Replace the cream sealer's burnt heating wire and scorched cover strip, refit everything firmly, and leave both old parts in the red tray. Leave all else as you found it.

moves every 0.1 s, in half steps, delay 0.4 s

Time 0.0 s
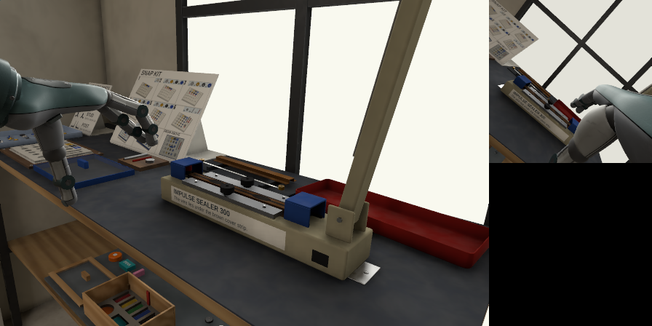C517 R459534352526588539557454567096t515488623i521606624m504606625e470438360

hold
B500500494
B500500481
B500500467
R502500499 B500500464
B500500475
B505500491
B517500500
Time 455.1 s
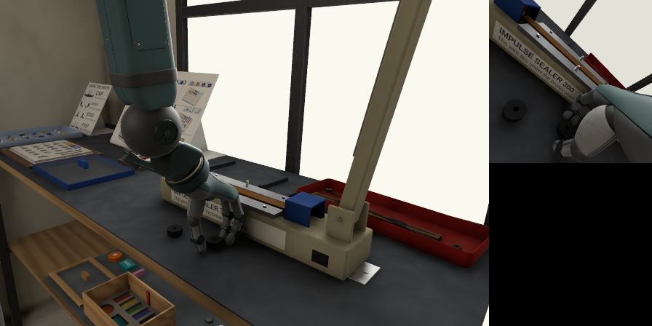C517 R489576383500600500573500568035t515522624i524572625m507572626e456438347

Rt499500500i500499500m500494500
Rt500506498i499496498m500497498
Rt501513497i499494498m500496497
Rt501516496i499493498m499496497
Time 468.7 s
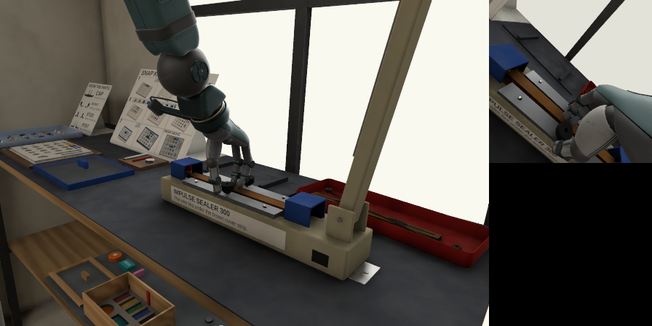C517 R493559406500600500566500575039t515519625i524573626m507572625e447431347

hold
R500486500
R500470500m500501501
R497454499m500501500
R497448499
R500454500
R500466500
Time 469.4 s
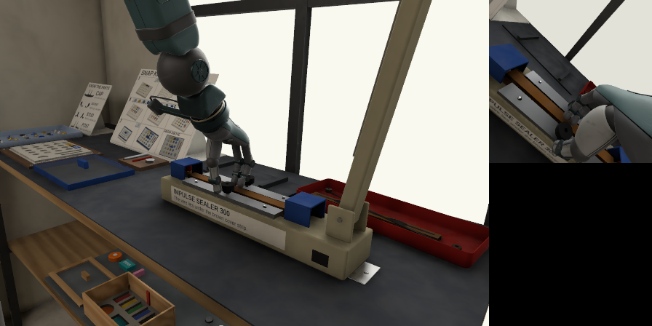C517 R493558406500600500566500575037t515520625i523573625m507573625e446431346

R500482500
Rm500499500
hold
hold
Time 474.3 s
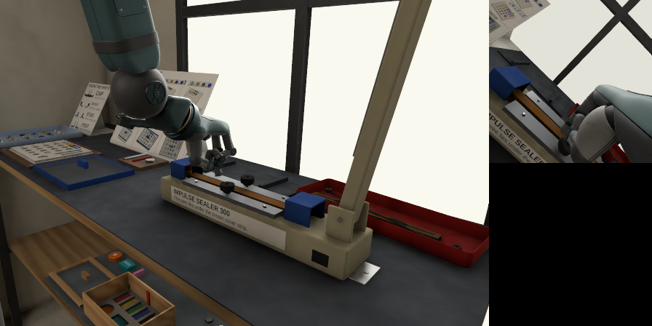C517 R488554409521595525559468574000t521544580i517548624m506544575e444431348

R504514500500502500500
R509506499
R514500496500504500500
R516500492
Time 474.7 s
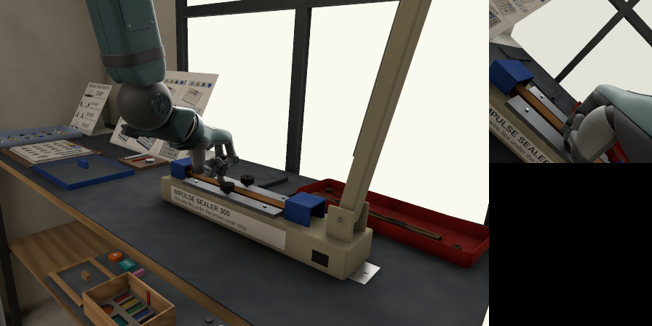C517 R490559410520595525559468574000t521544580i517548624m506544575e447434351

R518498484502506499500
R519500471500508500500
R516500459500508500500i500499500
R510500453500508500500i501496499
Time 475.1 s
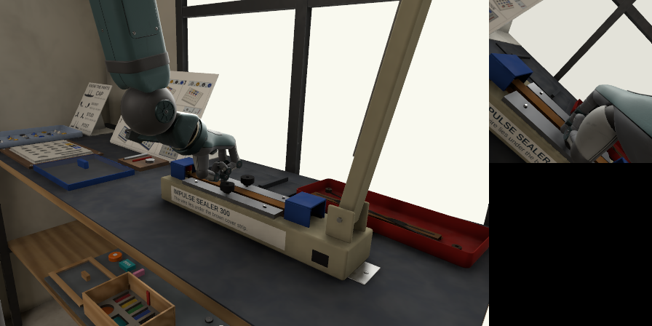C517 R492560409521595525560468573000t521544580i517548624m506544575e448436351

R500500460500506500500i501492498
R495500470i501491498
R490500485i501492498
R487500499500498500500
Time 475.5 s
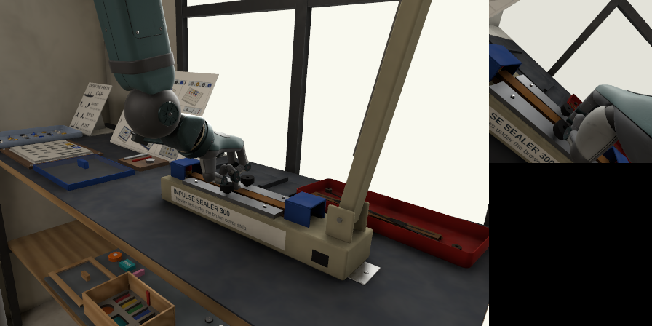C517 R496560404522594524564467570000t521544580i516558627m506544575e450435349

R483502514498494501500i500499500
R481500526498492501500
R483500537500492500500
R490500547502492499500i499505502
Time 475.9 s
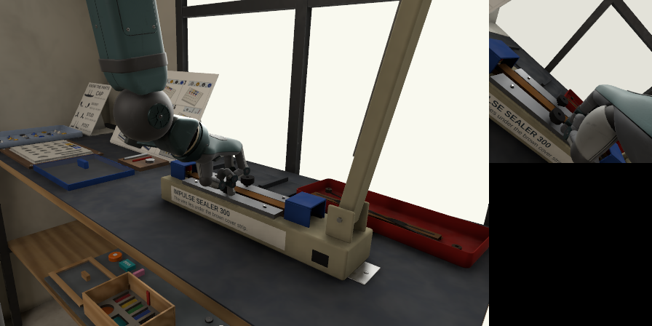C517 R495560399523594524565467568000t521544580i517548625m506544575e451434347

R499500543i499506503
R507500533500496500500i498510504
R514498517500500500500i498511504
R516498502i498510504
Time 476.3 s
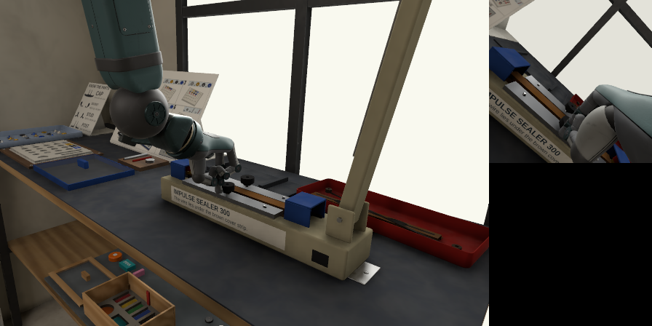C517 R490560404521595524562468572000t521544580i519539621m506544575e449434349

R517500486500506500500
R519500471500508500500i499506502
R517500460500508500500i499505501
R512500456500508500500i500501500
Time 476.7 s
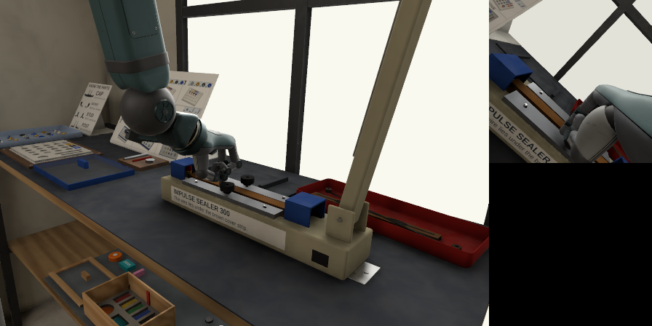C517 R491560409521595525560468573000t521544580i518545623m506544575e448436351

R503500460500506500500i500497499
R498498471i501494499
R491500487i501493498
R488500500500498500500i501495499
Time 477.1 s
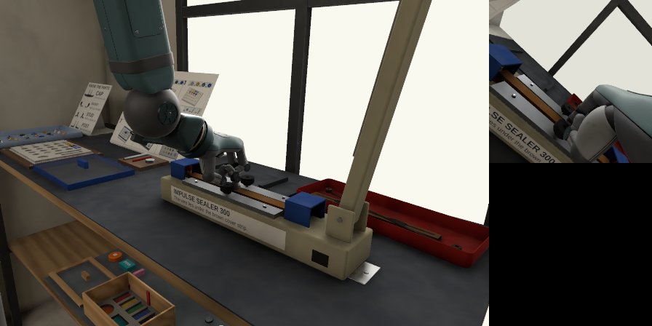C517 R495560404522595524564468570000t521544580i515560627m506544575e450435349

R484500515500494500500i501495499
R481500526500492500500
R483500540500492500500i500498499
R485500550500492500500
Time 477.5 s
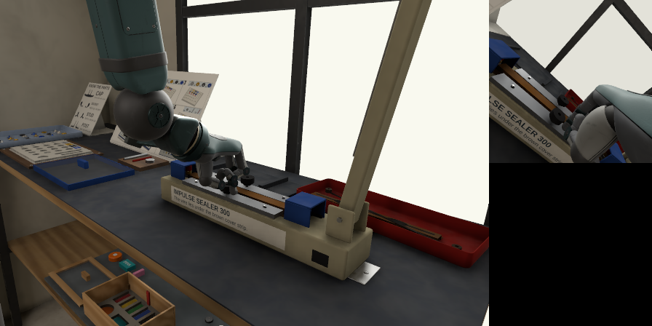C517 R494560399522595524565468569000t521544580i516553626m506544575e451434347

R496500545500494500500
R509500532i498512505
R514500517i498512505
R516500502502502499500i498510504
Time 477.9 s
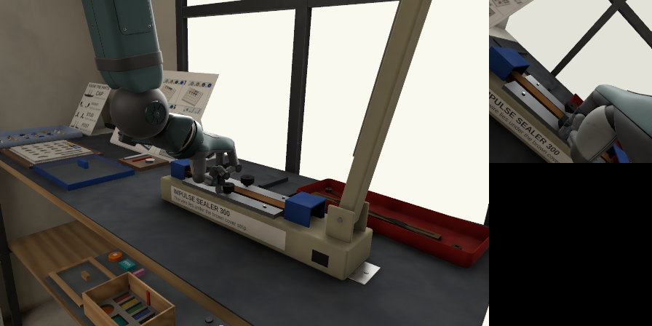C517 R490560404521595524562468572000t521544580i519538620m506544575e449434349

R518500484502506499500i499506502
R518500472500506500500i500501500
R515500464500508500500
R510500456500508500500i501492498
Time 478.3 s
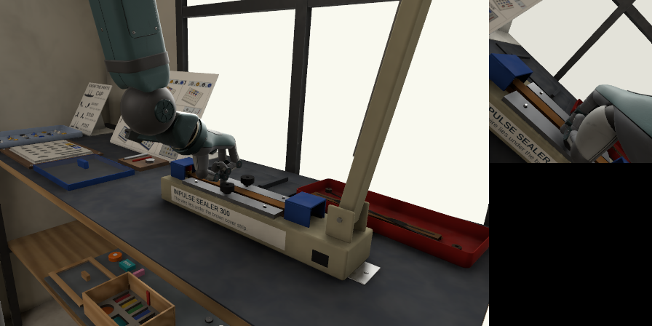C517 R492560409521595525560468573000t521544580i517549625m506544575e448436351

R501500457498506501500i501491498
R494500468i501490497
R489502486i501493498
R487502501500498500500i500499500
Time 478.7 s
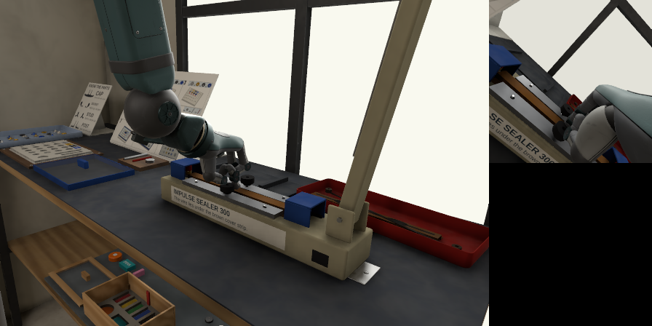C517 R496560404522594525564467569000t521544580i516557627m506544575e450435349

R484500515500494500500
R481500526500492500500i500502501
R483500537500492500500i500502501
R490500547500492500500i499507502
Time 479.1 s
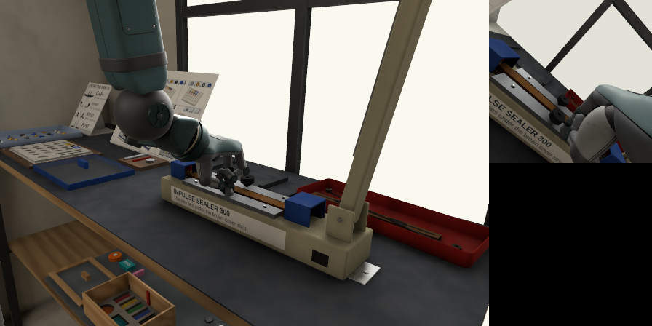C517 R494560399522595523565468569000t521544580i518545624m506544575e451434347

R499500543
R507498533502498499500i498512505
R515498516i498510503
R517500501500502500500i499507502
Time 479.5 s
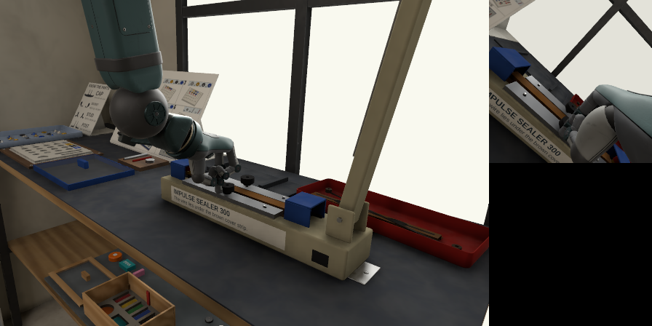C517 R490560404521595524562468572000t521544580i519539621m506544575e449434349

R516500485500506500500i499504501
R518500472500508500500
R517500463500508500500
R511500457500508500500i500495499
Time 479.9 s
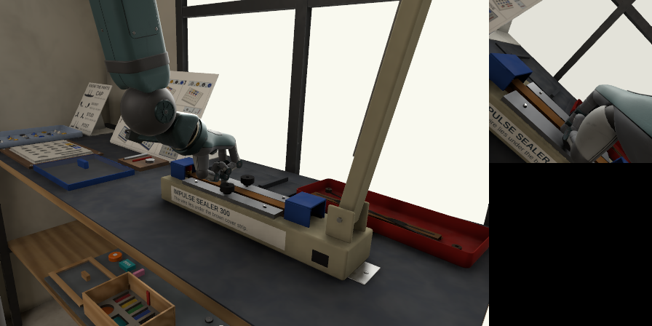C517 R492560409521595525560468573000t521544580i517549625m506544575e448436351

R503500460500506500500i501491498
R497498469
R490500485i501493498
R486500500500498500500
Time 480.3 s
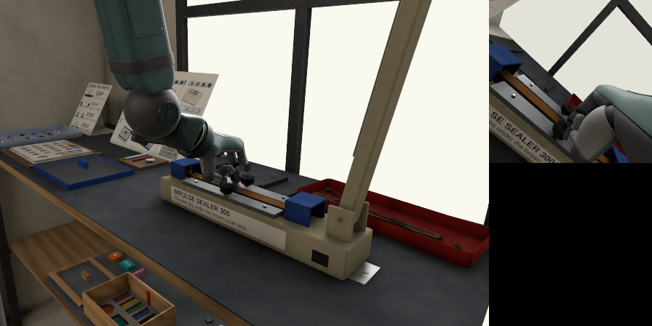C517 R495560404522595524564468570000t521544580i516558627m506544575e450435349

R484500515500494500500
R482500528500492500500
R484500539500492500500i500499500
R488500548500492500500i499504502
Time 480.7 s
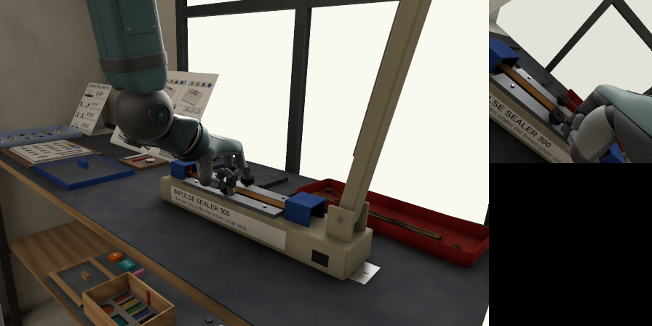C517 R494560399522595524565468568000t521544580i517549625m506544575e451434347

R498500542500494500500
R507500533i498511504
R514498517i498512504
R516500502502502499500i498510503
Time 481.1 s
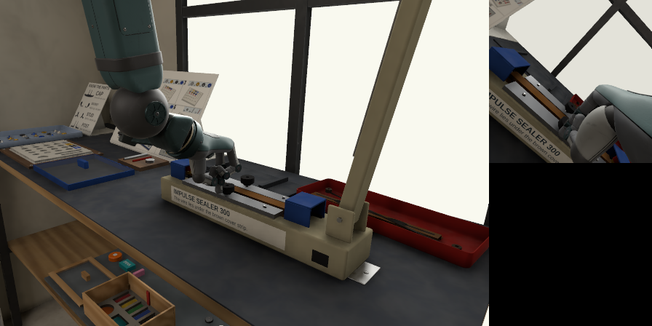C517 R490560404521595524562468572000t521544580i519538620m506544575e449434349

R519498485502506499500i499508502
R519500471500508500500i499508502
R517500460500508500500
R510500453500508500500i499501500
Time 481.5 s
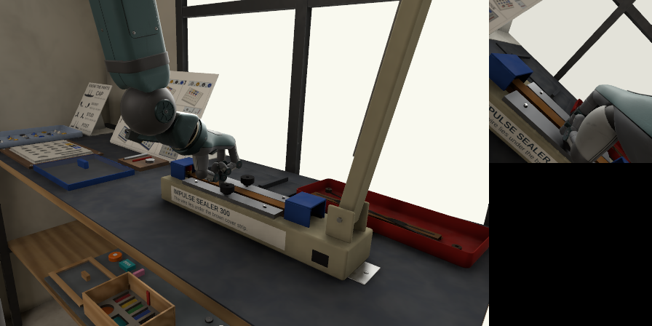C517 R491560409520595525560468573000t521544580i518545624m506544575e448436351

R500500460500506500500i500496499
R495500470i500495499
R490500485
R489500498498498501500i500497499
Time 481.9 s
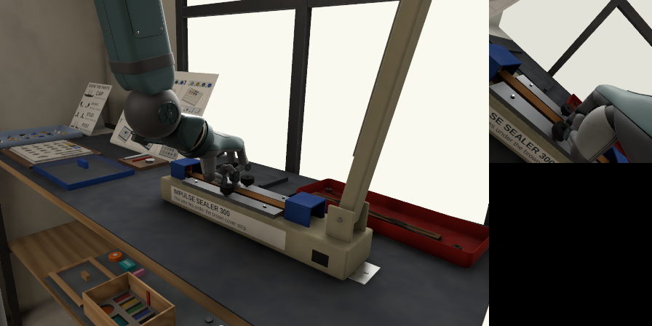C517 R496560404522594524564467570000t521544580i516557627m506544575e450435350

R491500501
Ri501497499
hold
hold
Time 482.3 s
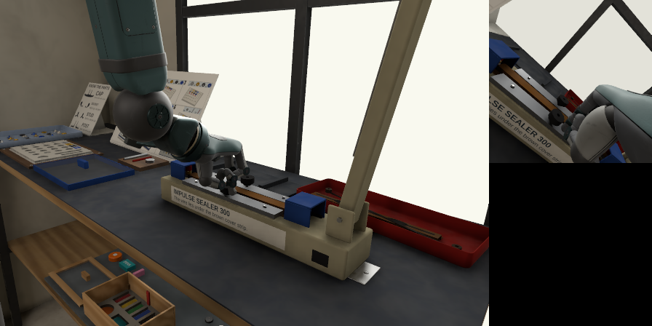C517 R494560399523594524565467568000t521544580i517552626m506544575e451434348

R493500514502496499500
R485500529502494499500
R483502540500492500500i500499500
R487502546500492500500i499505502
R498500542500494500500
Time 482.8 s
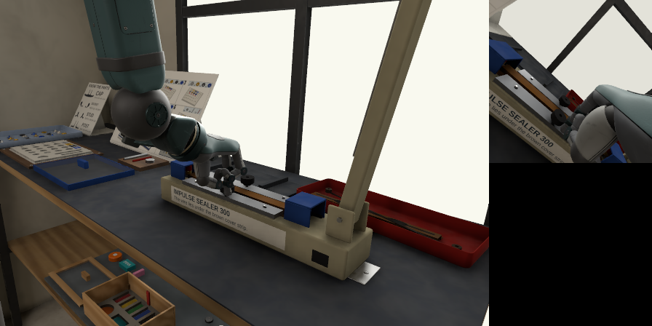C517 R493560399522595523565468569000t521544580i518548625m506544575e450434348

R507498533i498511505
R517498520i498511504
R520500506500502500500i498509503
R520500490500504500500i499504501
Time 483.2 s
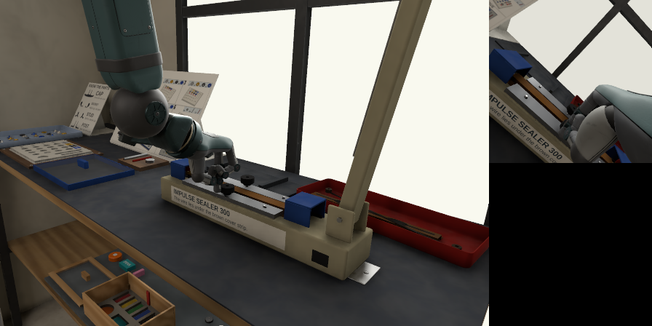C517 R490560405521595525561468572000t521543580i519538620m506544575e449435350

R520500475500506500500i500498499
R517500463500508500500i500498500
R511500457500508500500
R499500458500506500500
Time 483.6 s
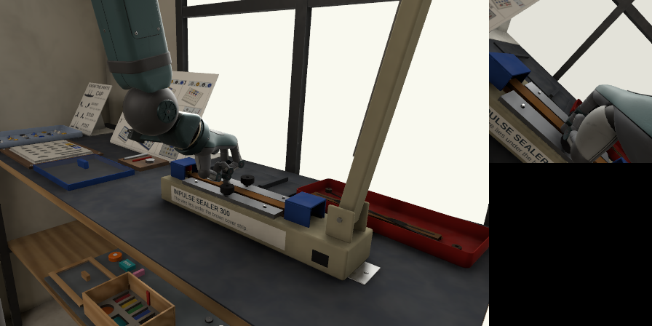C517 R493560410521595525561468573000t521544580i517551625m506544575e449436351

R491500463500504500500i501494498
R486500478i501493498
R481500493500498500500i500498499
R478500510500494500500i500501500
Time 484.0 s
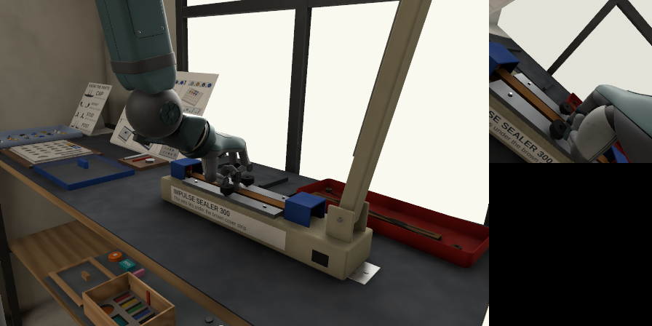C517 R496560403522595524564468569000t521544580i516555627m506544575e451435349

R478500526500492500500
R483500537500492500500i500501501
R490500544500492500500i499504502
R500500545500494500500
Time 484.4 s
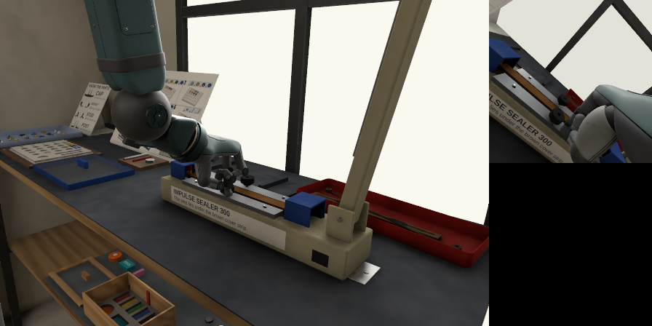C517 R493560398522595524565467569000t521544580i518546624m506544575e450434348

R510500538i498509504
R519498526i498512505
R523500509500502500500
R521498489500504500500
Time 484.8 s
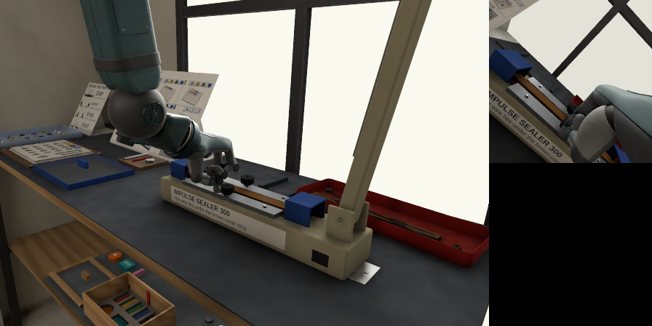C517 R490560405521595525561468572000t521544580i519540621m506544575e448435350

R519498474500506500500i500499500
R517500463500508500500
R511502455500508500500i500496499
R500500455500506500500i500496499
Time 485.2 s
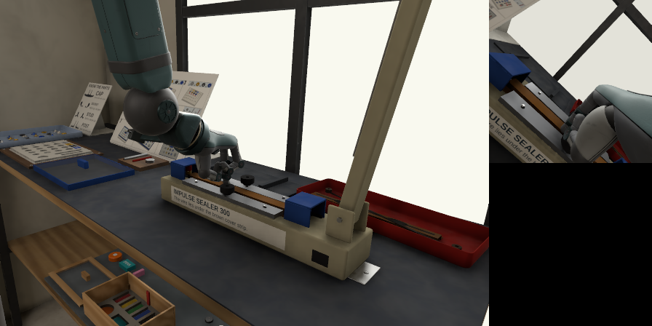C517 R493560410521595525561468573000t521544580i517549625m506544575e449436351

R491500463500504500500i501495499
R484500479i501494498
R481500493500498500500i500497499
R478500510500494500500i500499500
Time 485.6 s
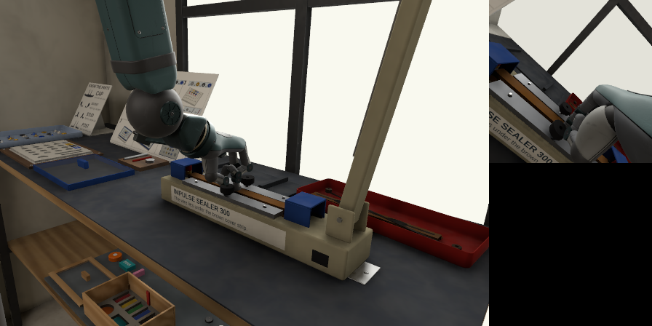C517 R496560403522595524564468569000t521544580i516554626m506544575e451435349

R478500526500492500500
R485500536500492500500
R490500544500492500500
R500500545500494500500i499504501
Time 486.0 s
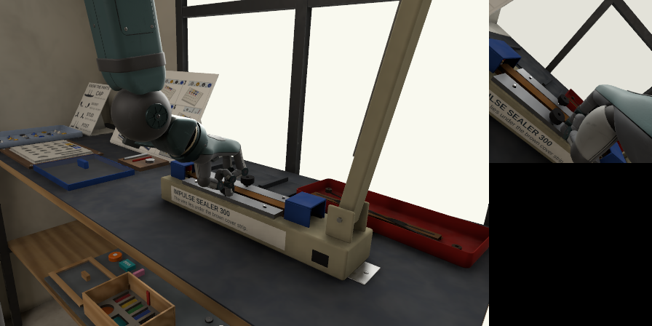C517 R493560398522595524565467569000t521544580i517547624m506544575e450434347

R510498541
R519498526i499508503
R524500508500502500500i499505502
R522500490502506499500i499503501
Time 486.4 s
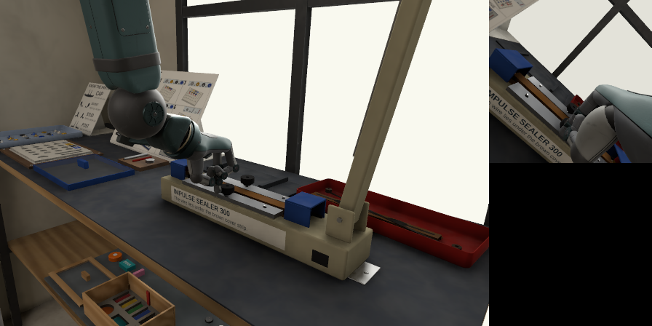C517 R489560404521595524561468572000t521543580i519540622m506544575e448435350

R522500474502508499500i499503501
R517500463500508500500i500502501
R512500452498508501500i500499500
R500500455500506500500i500497499
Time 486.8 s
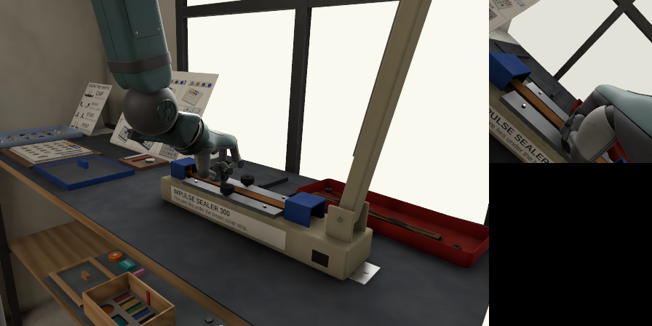C517 R493560410521595525560468573000t521544580i518546624m506544575e449436351

R491500463500504500500
R484500479i500498499
R481500493500498500500i500497499
R478500510500494500500
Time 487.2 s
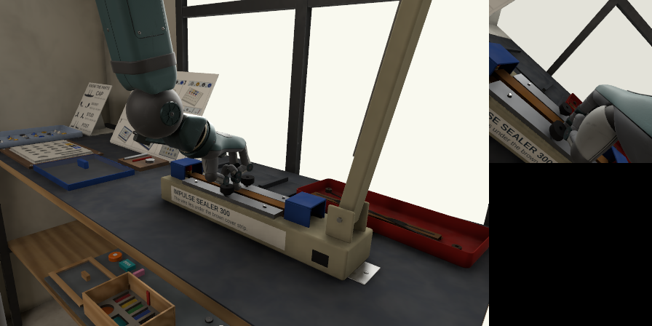C517 R496560403522595524564468569000t521544580i516554626m506544575e451435349

R478500526500492500500i501497499
R485500536500492500500i500499500
R490500544500492500500i500501501
R499500543500494500500i499504502
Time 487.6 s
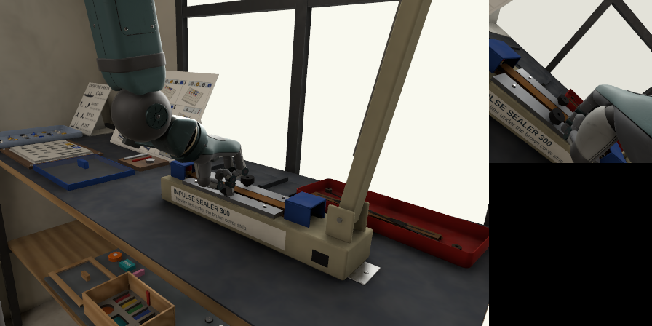C517 R493560398522595524565467568000t521544580i517550625m506544575e450434348

R506498539500496500500
R505500526
R498498511500498500500i499507503
R494490502i499504501
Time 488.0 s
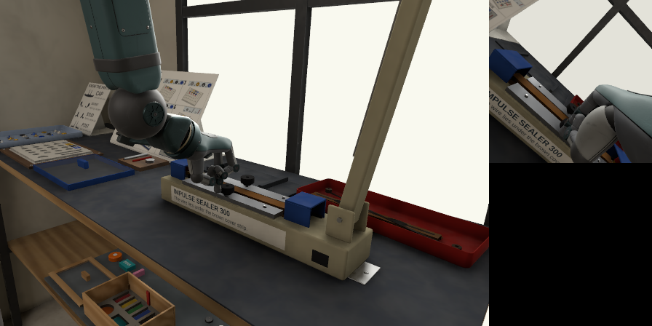C517 R490560403521595525562468572000t521544580i518541622m506544575e448435350

R497480502i500502501
R506476510
R517476520
R528482532
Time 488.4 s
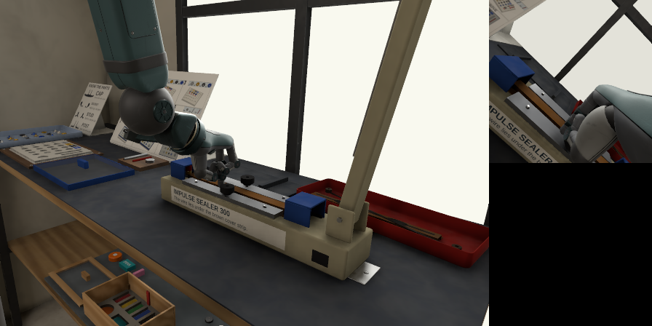C517 R490560410520595525560468574000t521544580i517546624m506544575e448435352

R534488538
R532494534
R522496524
R510498512502500499500
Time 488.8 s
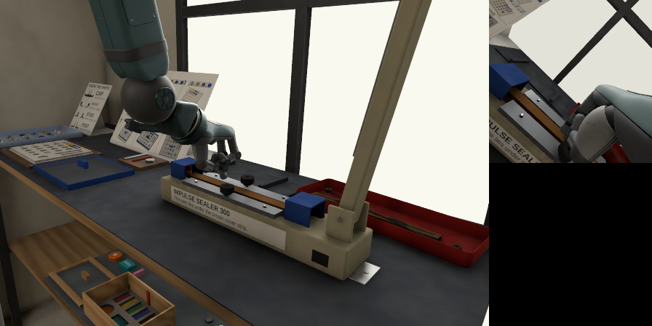C517 R491555412520595525559468574000t521544580i517548625m506544575e446433350

hold
hold
hold
R503508505
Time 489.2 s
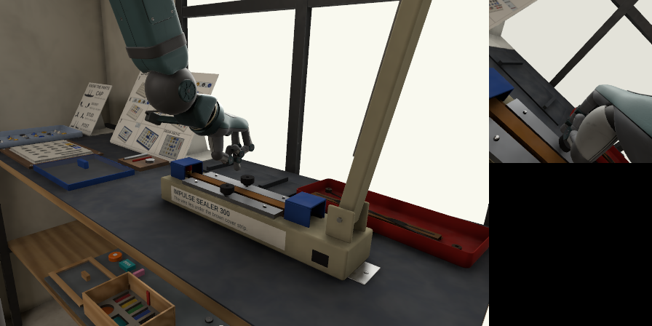C517 R497554418520595525560468574000t521544580i517548625m506544575e447435351

R508516509
R508522509
R503522505
R501518502
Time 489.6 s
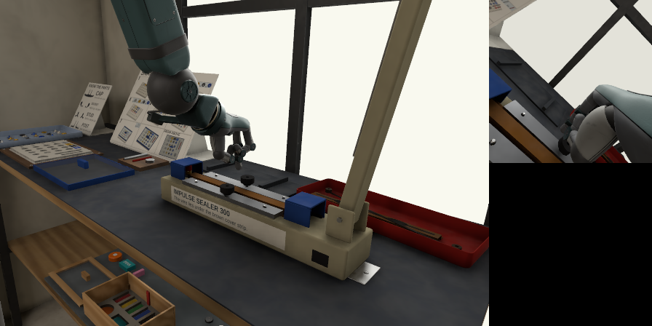C517 R498554419521595525559467573000t521544580i517548625m506544575e447435351

R500516500
R504510500
R511504498500502500500
R514500496
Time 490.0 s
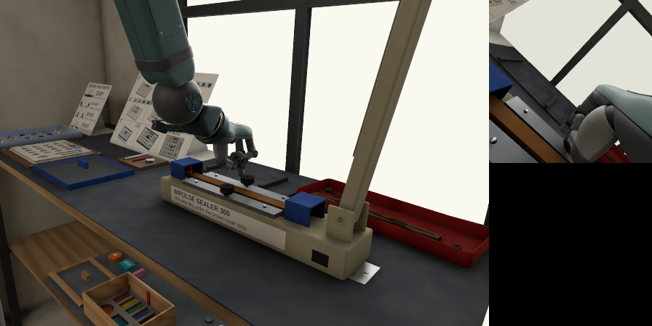C517 R499558421520595525559467574000t521544580i517548625m506544575e449438354

R516500492500504500500
R518500484500504500500
R518500472500506500500
R516500461500508500500
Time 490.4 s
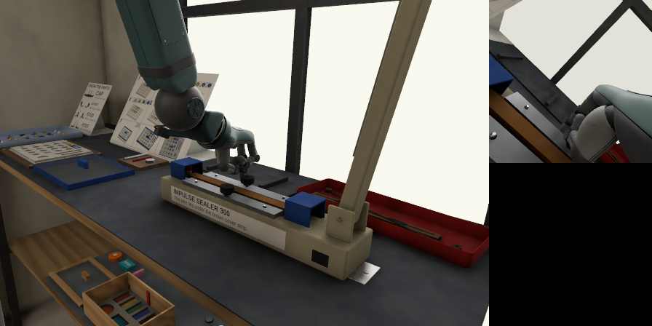C517 R501560421521595525560467573000t521544580i517548625m506544575e451440355

R511500455500508500500i500493498
R502500458i501489497
R494500468i501489497
R487500484i501493498
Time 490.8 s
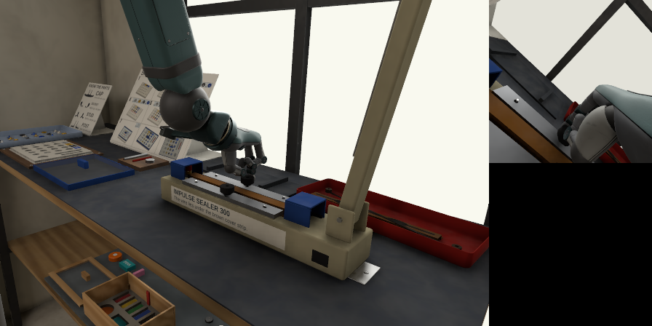C517 R504560417522594525563467571000t521544580i517556627m506544575e452440353

R486498500i500499499
R484500515498496501500i500501500
R482500528498494501500
R483500537500492500500i500502501
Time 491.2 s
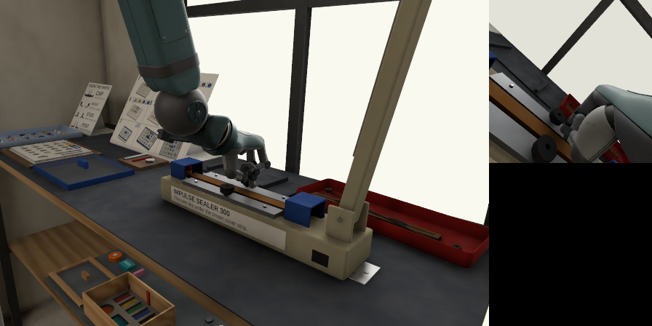C517 R505560410523594524565467569000t521544580i517547624m506544575e453439351

R488502548502492499500i499504502
R499502543
R507500533i498509504
R514498517i498511504
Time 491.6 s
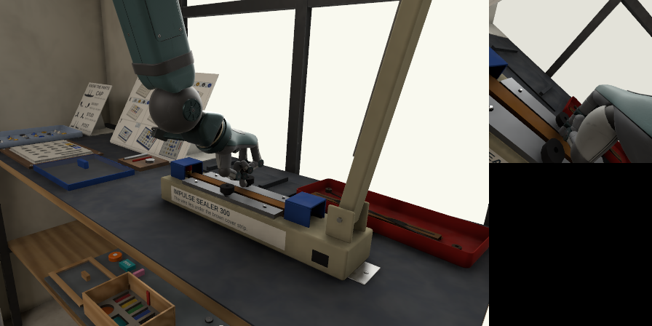C517 R501560413521595524563468571000t521543581i518541622m506544575e452438351

R516498502500502500500i498511504
R516500485500504500500i499508502
R518500472500506500500i499507502
R516500461500508500500
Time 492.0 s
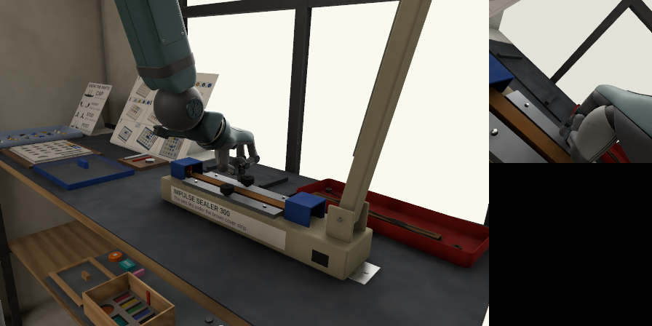C517 R500560420521595525560467573000t521544580i518544623m506544575e451440354

R511500455500508500500i499501500
R502500458
R495500470i500496499
R490502485i500497499
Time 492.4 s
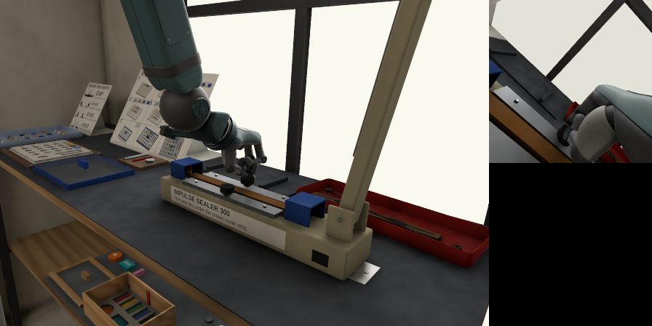C517 R504560417522594525563467571000t521544580i516557627m506544575e452440353

R487500499500498500500i501495499
R484500515500496500500
R482500528500494500500i500498499
R483500540500492500500
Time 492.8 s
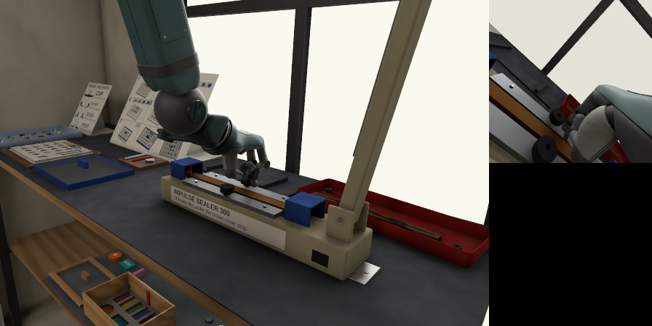C517 R504560410523594524565467569000t521544580i516553626m506544575e453438350

R488502548500492500500i499505502
R499502543i498509504
R507500533i498511505
R514498517i498511505
